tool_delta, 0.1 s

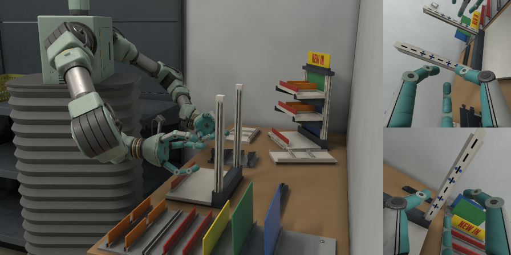R 12 339 1033, 96 -5 -27, -27 -1 -96, 73, tips 0 -44 146, 38 22 147, -39 22 146. L 93 355 1306, 41 -4 -91, -70 62 -34, 36, tips 0 26 147, 22 -13 147, -22 -13 147. Base. Camera 1260, 0 25 97, 100 0 0

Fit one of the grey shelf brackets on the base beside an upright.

R500500500500500500499t500500500i500500500m500499500 L494497495482507515501t500500500i500500500m500500500 B500500500
